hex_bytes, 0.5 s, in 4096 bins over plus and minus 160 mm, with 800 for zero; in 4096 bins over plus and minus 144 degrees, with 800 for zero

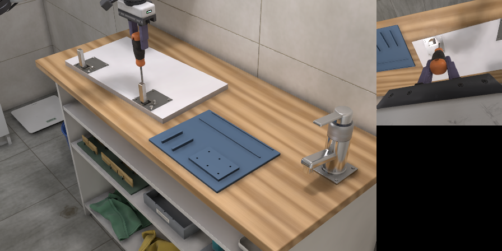R -158 576 1248, 0 100 0, -68 0 74, 31. Camera 778, -2 57 82, 100 4 0

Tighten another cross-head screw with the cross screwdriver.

82F7DC8047FF800B84CD7
